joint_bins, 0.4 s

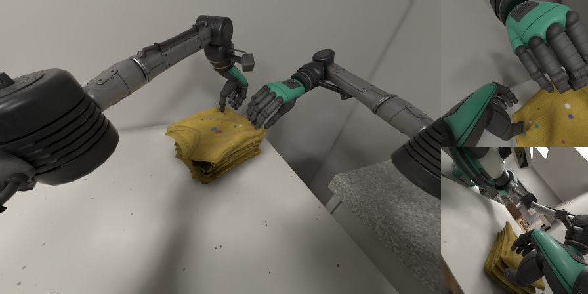R joints 105 24 -75 34 142 -108 -106, 614 -135 922, -7 48 -87, -56 71 44, 40, tips 15 19 124, 21 75 125, 4 74 125, -12 75 122, -28 77 109. L joints 115 -5 -79 33 83 -70 -19, 721 -51 925, 8 22 -97, -61 78 13, 40, tips 15 -20 124, 21 -74 125, 4 -74 125, -13 -75 122, -28 -77 109. Torso joints 122. Base. Head -2 22. Camera 224 -3 1163, 77 -3 -63, -3 -100 1

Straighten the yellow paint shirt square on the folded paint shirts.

129 126 128 121 125 126 123 109 128 128 128 128 128 128 128 128 128 128 128 128 128 128 128 128 123 130 119 128 133 125 106 128 128 128 128 128 128 128 128 128 128 128 128 128 128 128 128 128 128 128 128 128
